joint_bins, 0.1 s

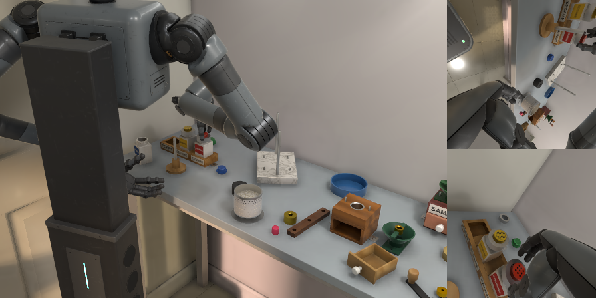R joints 8 37 -52 116 -2 -67 56, 463 -89 115, -1 0 -100, 99 15 -1, 53, tips 16 11 123, 27 81 125, 6 80 125, -13 40 60. L joints -57 30 -41 123 96 -31 42, 99 -67 143, 20 -91 35, -35 27 90, 96, tips 17 13 122, 29 -106 123, 6 -107 125, -18 -107 121. Torso joints 867. Base. Camera -967 -680 818, 84 30 -45, 34 -94 0

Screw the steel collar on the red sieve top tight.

137 142 124 130 154 147 99 145 129 129 128 128 128 128 128 128 128 128 128 130 128 128 128 128 129 128 128 255 128 128 128 128 128 128 128 128 128 128 128 128 128 128 128 128
